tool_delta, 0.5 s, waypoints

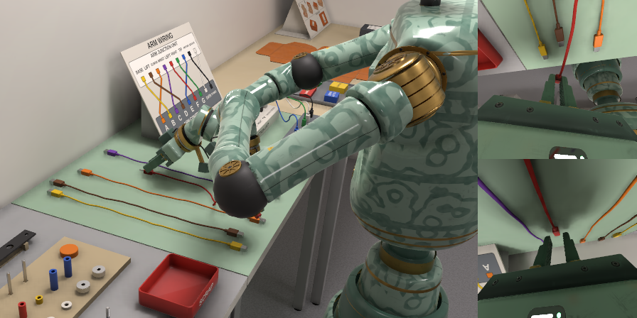R -174 701 1318, -68 70 22, -30 1 -95, 23. L 83 639 1038, 25 94 -24, 72 -1 69, 11. Base. Camera 729, 3 45 89, 100 -7 0

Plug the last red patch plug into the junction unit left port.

R510500508499500499500 L500500500500500500489 B500500500
